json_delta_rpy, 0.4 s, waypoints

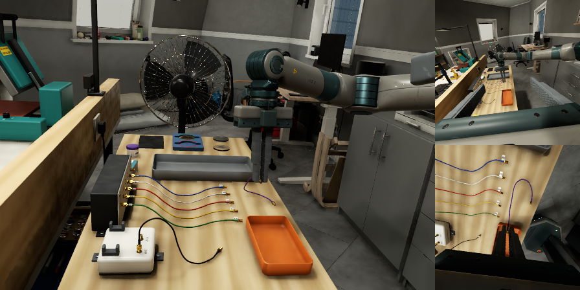R 645 -328 115, -5 19 -98, -96 -27 0, 8. L 503 126 424, 18 -94 -28, -98 -19 2, 128. Camera 734 451 442, 2 -95 -31, -100 -5 8

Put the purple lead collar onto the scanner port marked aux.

{"right": {"position": {"x": 1.4, "y": 0.9, "z": 14.2}, "rotation": {"roll": 0.0, "pitch": 0.2, "yaw": 0.1}, "grip": 0.00}, "left": {"position": {"x": 0.0, "y": -0.1, "z": 0.0}}}
